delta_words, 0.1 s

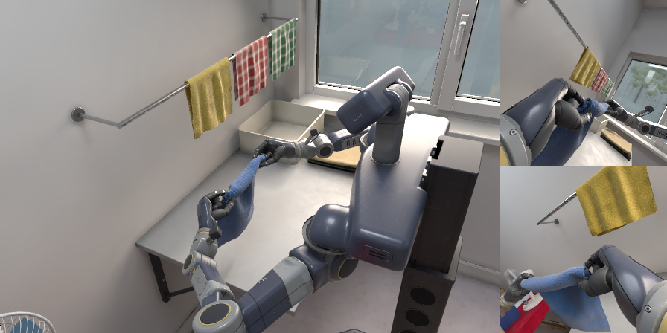R -23 730 1104, -69 28 -67, -72 -38 58, 1, tips 14 36 123, 16 60 125, 7 45 63, -10 43 56, -22 42 51. L -112 728 924, 65 10 75, 62 49 -61, 3, tips 15 -34 124, 16 -59 125, 7 -45 62, -10 -43 56, -22 -41 51. Base. Camera 1808, -4 56 83, 100 7 0

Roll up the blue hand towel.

R right 6 up 2 near 5 ccw 2 tipleft 1 close 1t502507498i501490497m500500501r500500500l500500500 L right 0 close 3t501491497i502512496m500501500r500500500l500500500 B500500500
